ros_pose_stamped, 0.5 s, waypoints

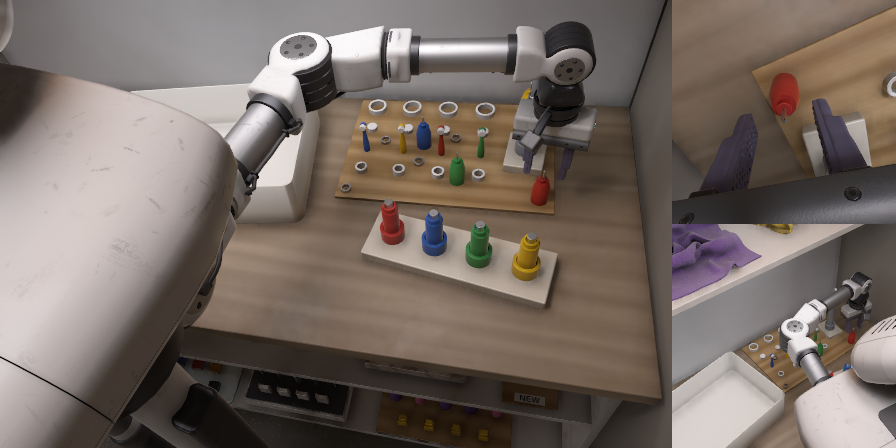R 726 -353 91, 0 -1 -100, 0 100 -1, 45. Base. Camera 52 -391 800, 51 36 -78, 40 -90 -16
pose: {position: {x: 0.7261, y: -0.3535, z: 0.0911}, orientation: {x: 0.000, y: -1.000, z: 0.006, w: 0.000}}
gripper: {position: 0.0446}
base: {forward: 0.0000, left: 0.0000, turn_left: 0.000}

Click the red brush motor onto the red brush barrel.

pose: {position: {x: 0.7263, y: -0.3533, z: 0.0289}, orientation: {x: 0.000, y: -1.000, z: 0.007, w: -0.001}}
base: {forward: -0.0002, left: 0.0001, turn_left: 0.000}
